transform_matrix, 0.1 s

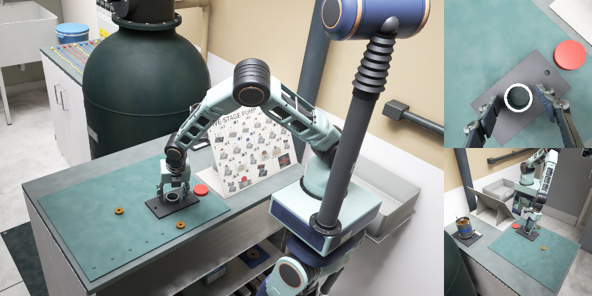R 432 295 48, 27 -13 -96, -46 -89 -1, 68. Base. Camera -464 911 974, 61 -57 -55, -64 -76 8
matrix: 0.849 -0.456 0.267 0.432 -0.438 -0.890 -0.127 0.295 0.296 -0.009 -0.955 0.048; gripper: 0.068
base: 0.000 0.000 0.000

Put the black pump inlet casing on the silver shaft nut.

matrix: 0.849 -0.456 0.266 0.432 -0.438 -0.890 -0.127 0.295 0.295 -0.009 -0.955 0.048; gripper: 0.038
